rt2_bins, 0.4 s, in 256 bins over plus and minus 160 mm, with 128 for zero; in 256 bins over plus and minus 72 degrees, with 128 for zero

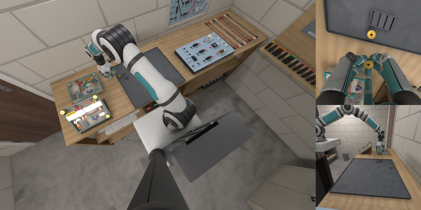R 675 220 82, 0 0 -100, -78 62 0, 19, tips 0 -17 146, 17 -5 147, 11 14 146, -10 14 146, -17 -6 147. Base. Camera -8 160 824, 31 -19 -93, -51 -86 0

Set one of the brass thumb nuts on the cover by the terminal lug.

0 112 194 130 128 128 190 248 128 128 128 128 128 128 128 128 128 128 128 128 128 128 128 128 128 128
